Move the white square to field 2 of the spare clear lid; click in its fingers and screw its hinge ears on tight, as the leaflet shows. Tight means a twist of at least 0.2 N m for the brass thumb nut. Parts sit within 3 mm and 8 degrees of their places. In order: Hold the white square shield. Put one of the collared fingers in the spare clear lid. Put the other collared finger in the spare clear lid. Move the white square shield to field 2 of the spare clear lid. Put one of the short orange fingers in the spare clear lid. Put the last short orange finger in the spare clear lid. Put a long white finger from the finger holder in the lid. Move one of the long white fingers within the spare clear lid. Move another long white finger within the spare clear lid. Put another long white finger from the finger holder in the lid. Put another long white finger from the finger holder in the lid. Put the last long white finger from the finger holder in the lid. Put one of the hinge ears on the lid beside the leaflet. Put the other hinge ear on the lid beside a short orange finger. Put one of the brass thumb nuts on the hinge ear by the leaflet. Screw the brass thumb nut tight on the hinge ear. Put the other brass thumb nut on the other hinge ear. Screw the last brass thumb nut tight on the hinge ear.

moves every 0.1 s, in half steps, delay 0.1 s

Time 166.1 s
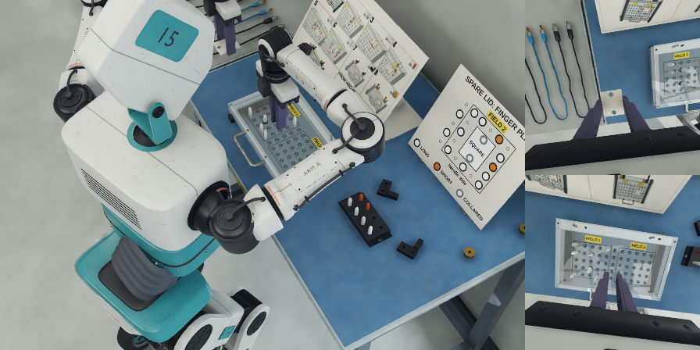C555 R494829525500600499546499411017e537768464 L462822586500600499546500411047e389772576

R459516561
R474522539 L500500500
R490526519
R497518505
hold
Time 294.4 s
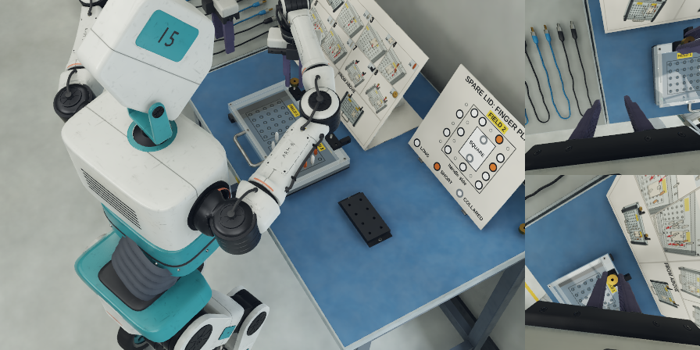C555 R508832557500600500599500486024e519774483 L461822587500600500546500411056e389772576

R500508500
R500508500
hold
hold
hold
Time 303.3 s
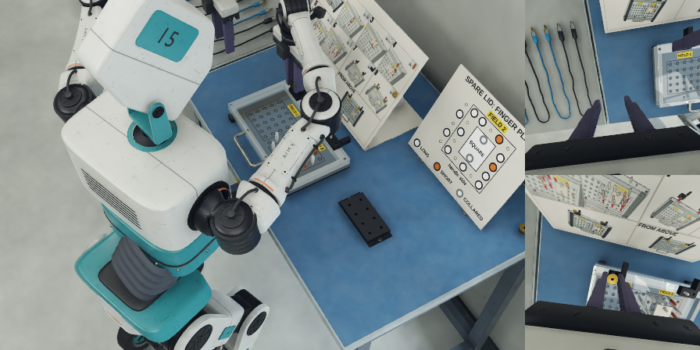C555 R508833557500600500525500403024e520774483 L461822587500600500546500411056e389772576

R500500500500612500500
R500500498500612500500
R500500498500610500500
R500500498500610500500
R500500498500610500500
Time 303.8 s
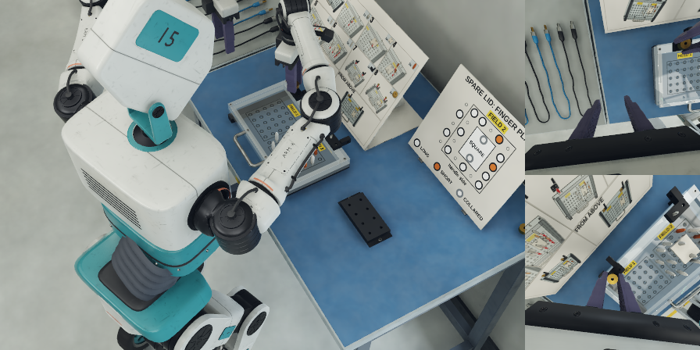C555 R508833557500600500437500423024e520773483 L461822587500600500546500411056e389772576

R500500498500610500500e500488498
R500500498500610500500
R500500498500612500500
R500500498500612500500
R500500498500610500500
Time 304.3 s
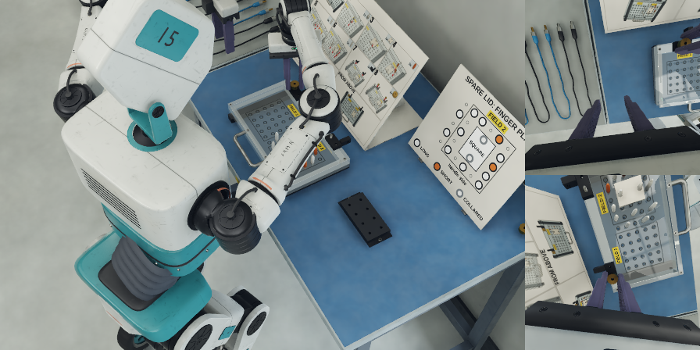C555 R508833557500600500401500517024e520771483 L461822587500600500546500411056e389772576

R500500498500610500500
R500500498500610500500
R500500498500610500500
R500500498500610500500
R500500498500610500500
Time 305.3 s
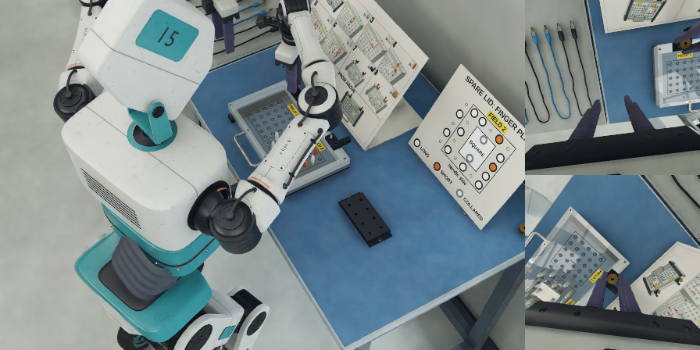C555 R508833557500600500569500572024e519769482 L461822587500600500546500411056e389772576

hold
R500498498500504500500
hold
hold
R500498500500500500515
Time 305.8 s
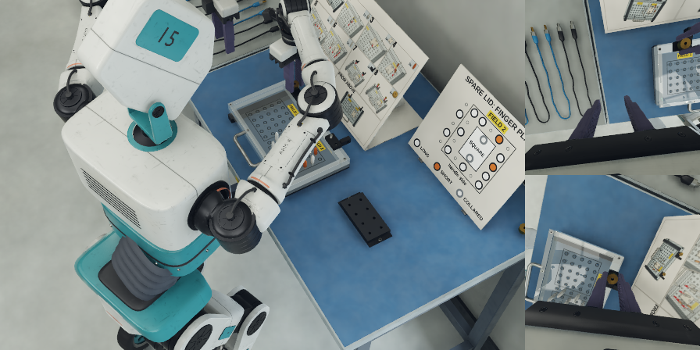C555 R508833557500600500576500565024e519769482 L461822587500600500546500411056e389772576

R500498500500500500509
hold
hold
hold
R500502500
R500502500500492500500
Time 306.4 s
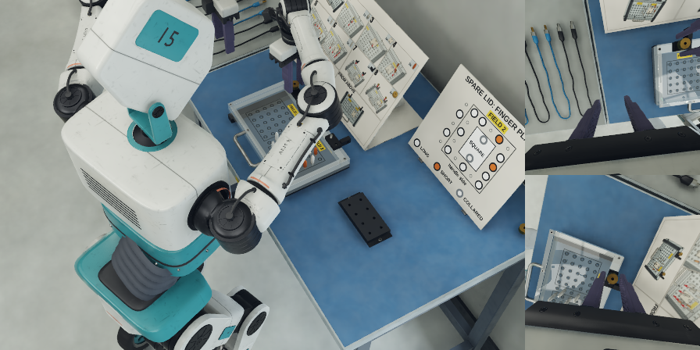C555 R508833557500600500576500565033e519769482 L461822587500600500546500411056e389772576

R500500500500454500500
R500500500500412500500
R500500498500392500500
R500500500500390500500
R500500500500390500500
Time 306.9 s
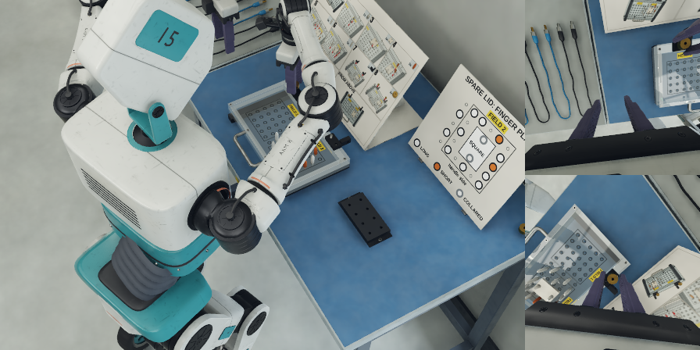C555 R508833556500600500521500598033e520770482 L461822587500600500546500411056e389772576

R498500500500390500500
R500500500500390500500
R500500500500388500500
R500500500500388500500
R500500500500390500500
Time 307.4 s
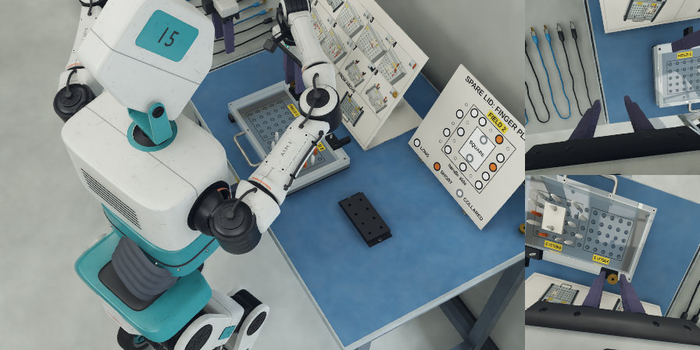C555 R508833556500600500426500567033e520771482 L461822587500600500546500411056e389772576

R500500500500390500500
R500500500500390500500
R500500500500390500500
R500500500500390500500
R500500500500390500500
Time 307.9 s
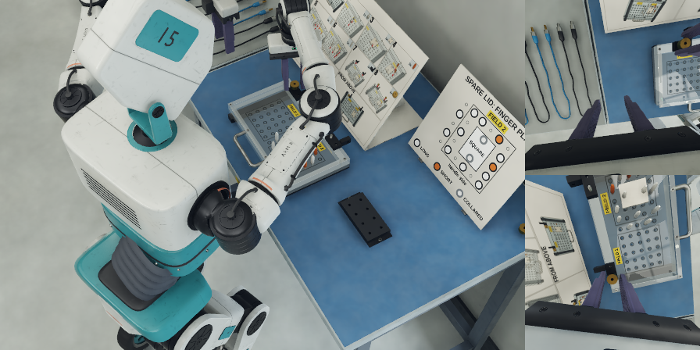C555 R508833556500600500408500460033e520772483 L461822587500600500546500411056e389772576

R500500500500390500500
R500500500500390500500
R500502500500388500500
R500500500500388500500
R500500500500390500500
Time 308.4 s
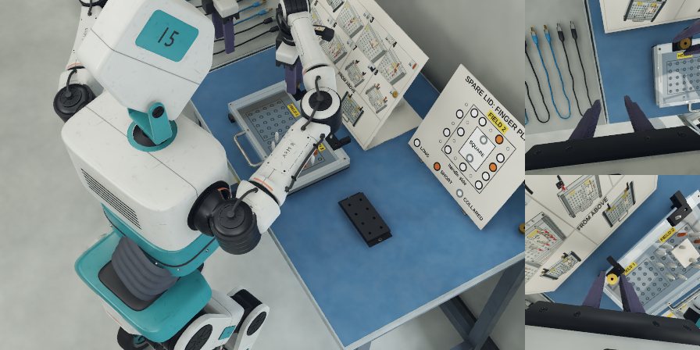C555 R508833556500600500489500401033e520773482 L461822587500600500546500411056e389772576

R500500500500390500500
R500500500500390498500
R500500500500390498500
R500500500498390500500
R500500500498390500500
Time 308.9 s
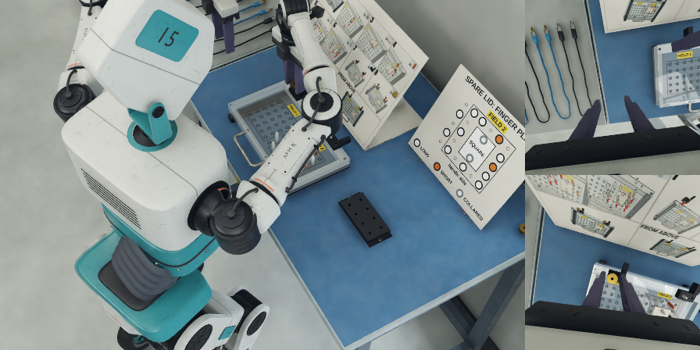C555 R508833556500600500574500433033e520774483 L461822587500600500546500411056e389772576

R498500500500396500500
R500500500500436500500
R502500500500478500500
hold
R500500500500500500467
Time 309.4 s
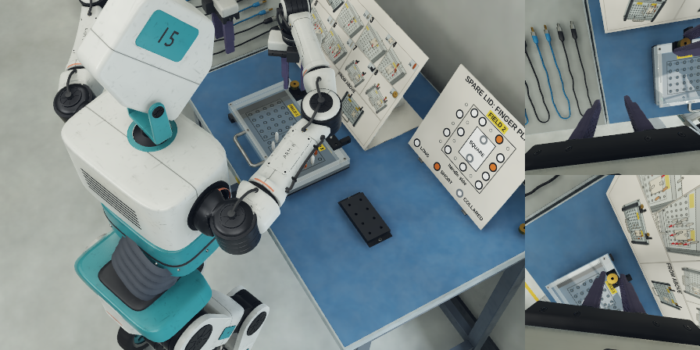C555 R508833556500600500599500487033e520774483 L461822587500600500546500411056e389772576

hold
hold
hold
hold
hold
R500500502500508500500
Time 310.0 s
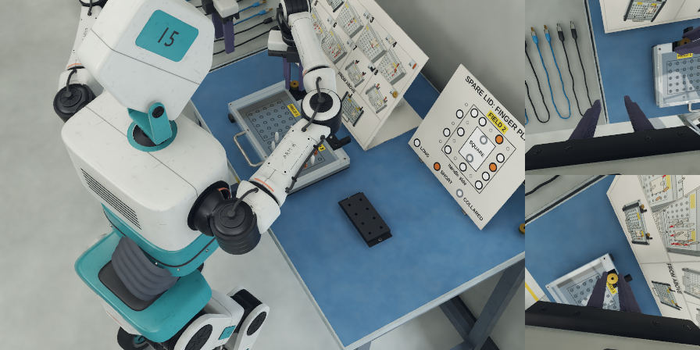C555 R508833556500600500599500487023e520774483 L461822587500600500546500411056e389772576

R500500502500548500500
R500500502500588500500
R500500500500606500500
R500500500500610498500
R500500500500610500500
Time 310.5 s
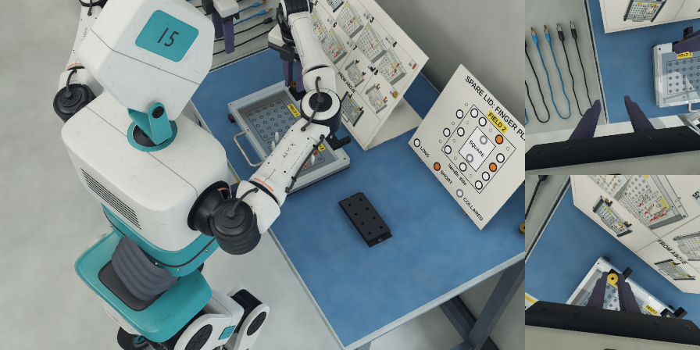C555 R508833556500600500570500429023e520774483 L461822587500600500546500411056e389772576

R502500500500610500500
R502500500500612500500
R502500500500612500500
R502500500500610498500
R502500500500610498500
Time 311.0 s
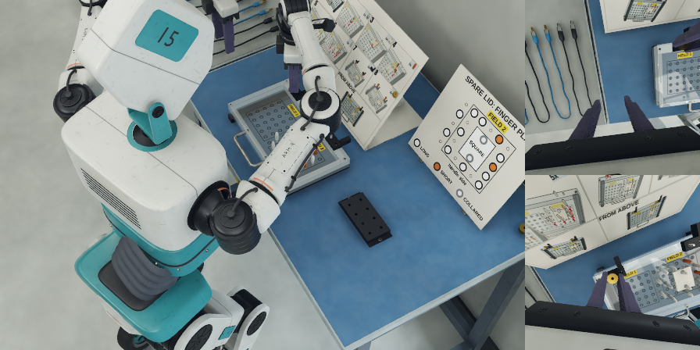C555 R508833557500600500474500404023e520773483 L461822587500600500546500411056e389772576

R501500498500612500500
R501500498500612500500
R501500498500610500500
R501500498500610500500
R501500498500610500500
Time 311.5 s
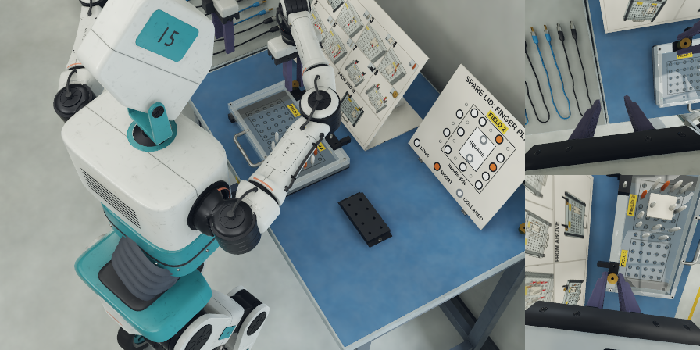C555 R508833557500600500401500485023e520773483 L461822587500600500546500411056e389772576

R500500498498610500500
R499500496498610500500
R500500498500610500500e500486498
R500500500500612500500
R500498500500612500500
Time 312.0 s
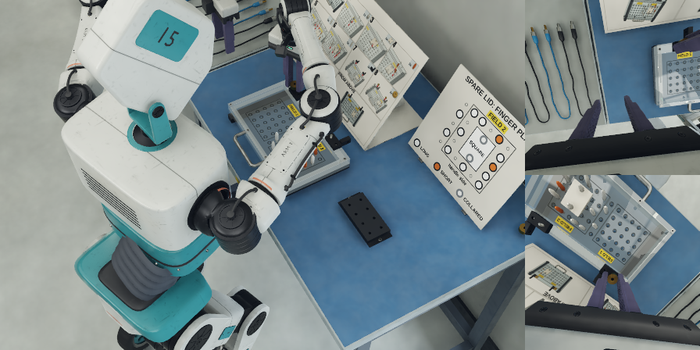C555 R508833557500600500429500571022e520771482 L461822587500600500546500411056e389772576

R500498500500610500500
R500498500500610500500
R500498500500610500500
R500498498500610500500
R500498498500610500500
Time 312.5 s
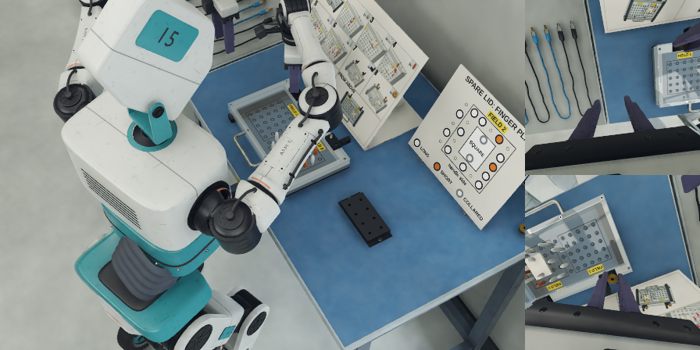C555 R508833557500600500526500597022e520769482 L461822587500600500546500411056e389772576

R500498498500604500500
R500498498500564500500
R500498498500522500500
hold
hold
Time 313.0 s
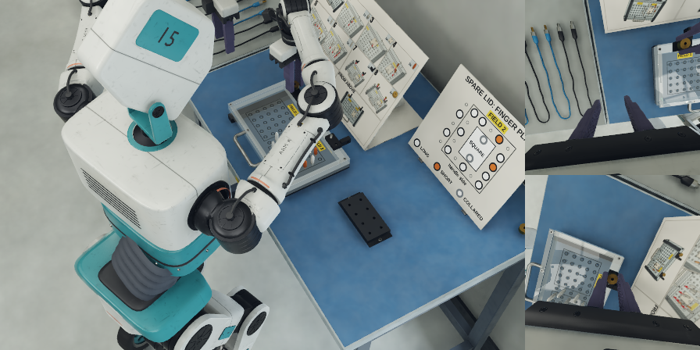C555 R508833557500600500576500565022e519768482 L461822587500600500546500411056e389772576

R500498498500500500514
R500498498500500500511
hold
hold
R500502500500492500500
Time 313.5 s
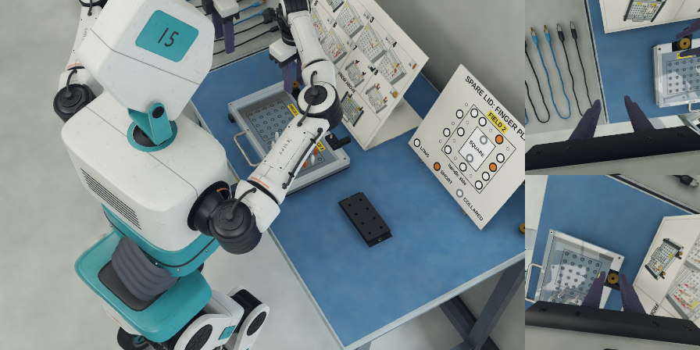C555 R508833556500600500576500565033e519768482 L461822587500600500546500411056e389772576

R500502500500452500500
R500500500500410500500
R500500500500394500500
R500500500500390500500
R500500500500390500500
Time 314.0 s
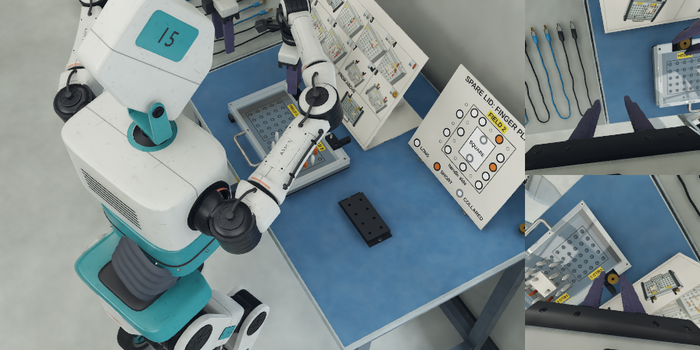C555 R508833556500600500511500599033e520770482 L461822587500600500546500411056e389772576

R500500500500390500500
R500500500500390500500
R500500502500388500500
R500500500500388500500
R500500500500390500500
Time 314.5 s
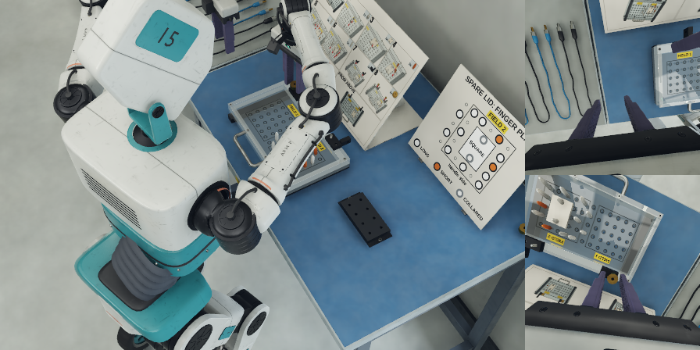C555 R508833556500600500413500550033e520771483 L461822587500600500546500411056e389772576

R500500500500390500500
R500500500500390500500
R500500500500390500500
R500500500500390500500
R500500500500390500500
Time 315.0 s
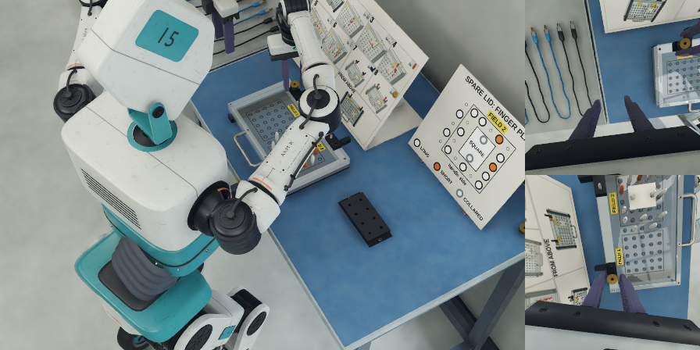C555 R508833556500600500413500450033e520772483 L461822587500600500546500411056e389772576

R500500500500390500500
R500500500500390500500
R500500500500390500500
R500500500500390500500
R500500500500388500500
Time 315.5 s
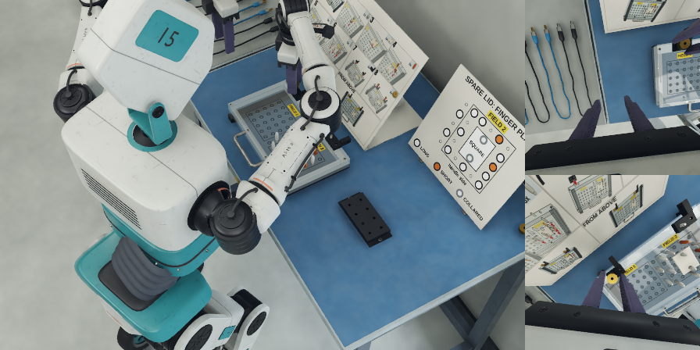C555 R508833556500600500489500401033e520773483 L461822587500600500546500411056e389772576

R500500500500388500500
R500500500500390500500
R500500500498390500500
R500500500498390500500
R500500500500390500500
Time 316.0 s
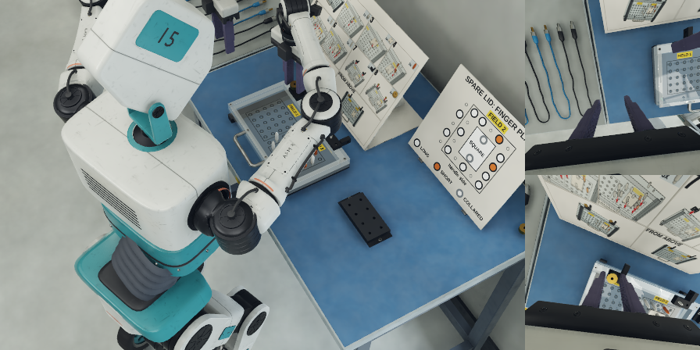C555 R508833556500600500581500441033e520774483 L461822587500600500546500411056e389772576

R500500500500398500500
R500500500500436500500
R498500500500476500500
R500500500
R500500500500502500467
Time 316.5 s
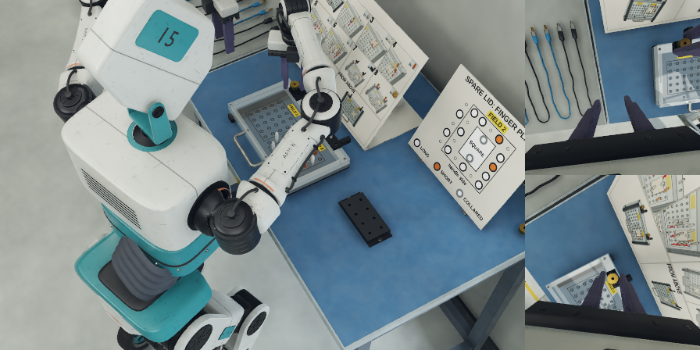C555 R508833556500600500599500487033e520774483 L461822587500600500546500411056e389772576

hold
hold
hold
hold
hold
R500500500500506500500
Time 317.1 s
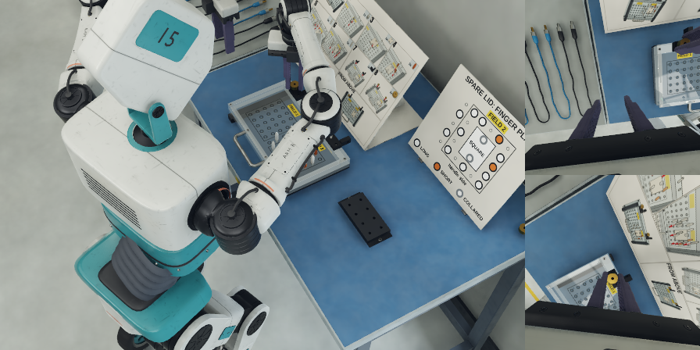C555 R508833556500600500599500486022e520774483 L461822587500600500546500411056e389772576

R500500500500546500500
R500500500500588500500
R500500500500606500500
R500500500500610500500
R500500500500612500500
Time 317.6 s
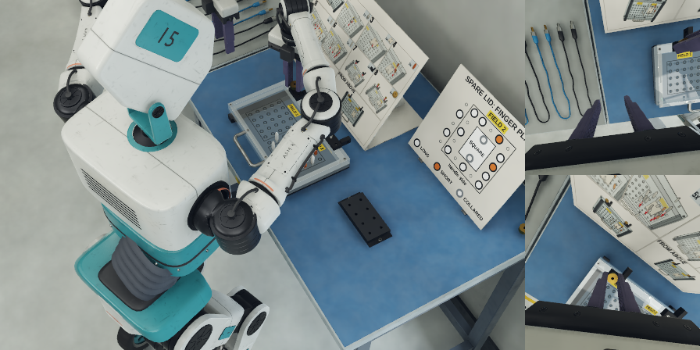C555 R508833557500600500570500429022e520774483 L461822587500600500546500411056e389772576

R500500500500610498500
R502500500500610498500
R502500500500610500500
R502500500500612500500
R502500500500612500500
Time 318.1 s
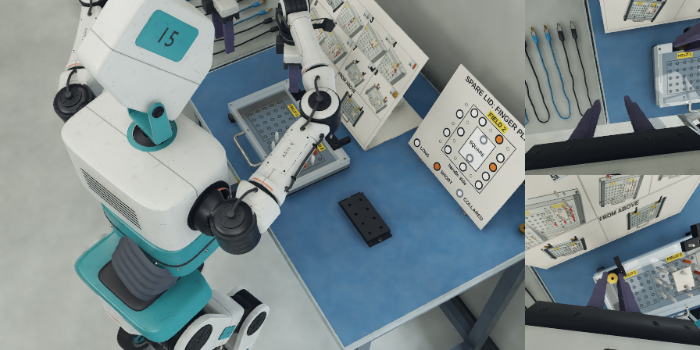C555 R508833557500600500464500407022e520773483 L461822587500600500546500411056e389772576

R501500498500610500500
R501500498500610500500
R501500498500610500500
R501500498500612500500
R500500498500612500500
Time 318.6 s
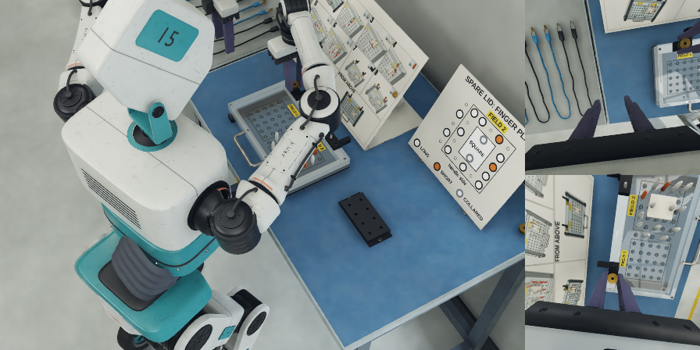C555 R508833557500600500403500474022e520773483 L461822587500600500546500411056e389772576

R500500498500610500500
R500500498500610500500
R500500498500610500500
R500500498500610500500
R500500498500610500500
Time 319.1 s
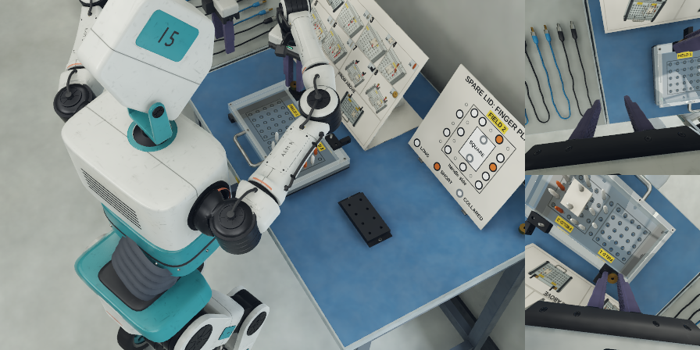C555 R508833557500600500430500571022e520772483 L461822587500600500546500411056e389772576

R498500499500610500500e500490498
R498500499500610500500
R498500499500610500500
R498500499500612500500
R498500499500612500500
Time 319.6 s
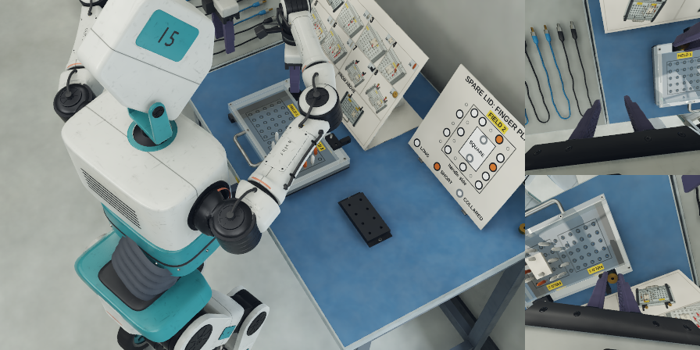C555 R508833557500600500526500597022e520770482 L461822587500600500546500411056e389772576

R498500500500602500500
R498500500500564500500
hold
hold
hold
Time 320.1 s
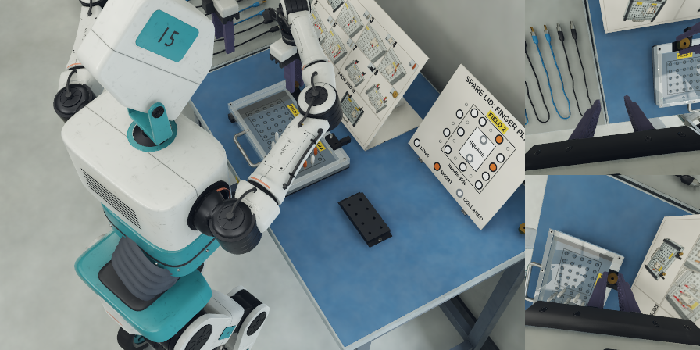C555 R508833556500600500576500565022e519769482 L461822587500600500546500411056e389772576

R498498500500500500515
R498498500500500500511
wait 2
R500500500
hold
R502500500500474500500
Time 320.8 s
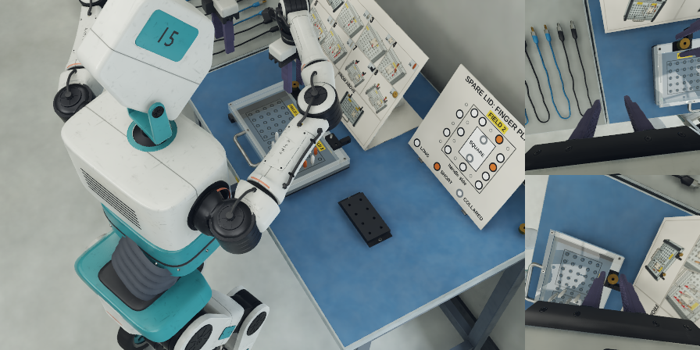C555 R508833557500600500576500565033e519769482 L461822587500600500546500411056e389772576

R502500500500430500500
R500500500500400500500
R500500500500392500500
R500500500500390500500
R500500500500390500500
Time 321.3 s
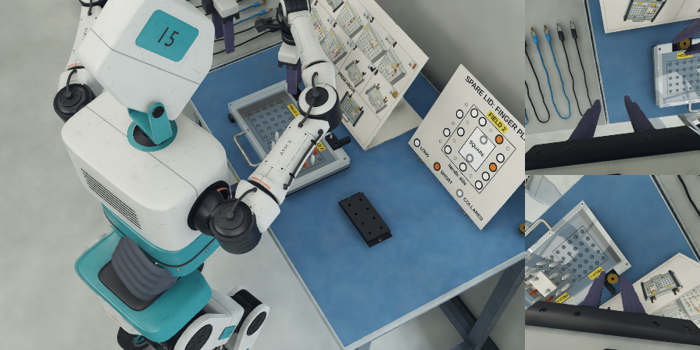C555 R508833556500600500511500599033e519770482 L461822587500600500546500411056e389772576

R500500500500390500500
R500502500500390500500
R500502500500388500500
R500500500500388500500
R500498500500390500500
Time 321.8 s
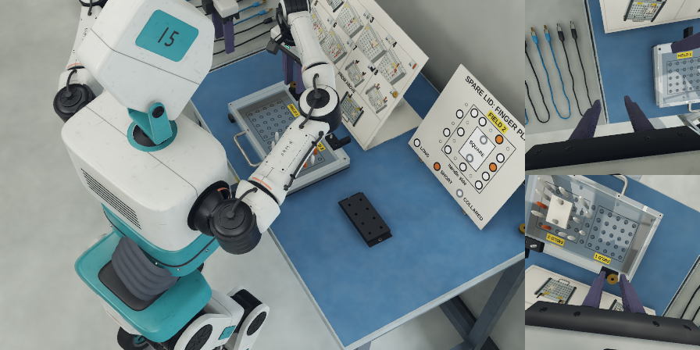C555 R508833556500600500419500559033e520772483 L461822587500600500546500411056e389772576

R500500500500390500500
R500500500500390500500
R500500500500390500500
R500500500500390500500
R500500500500390500500
